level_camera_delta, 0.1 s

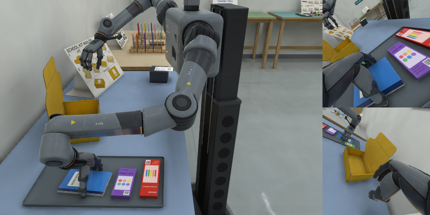R -333 415 1295, -9 98 -15, -54 -17 -83, 40, tips 17 19 124, 26 75 125, 6 75 125, -15 75 121. L -229 604 690, 9 100 0, -12 2 -99, 96, tips 16 13 120, 29 -108 121, 6 -114 119, -18 -110 120. Base. Camera 1470, 0 44 90, 100 0 0

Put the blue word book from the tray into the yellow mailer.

R500500499500500500499t500500500i500500500m500500500r500500500 L501503500501500500494t501492503i500503502m500505504r500504501 B500500500
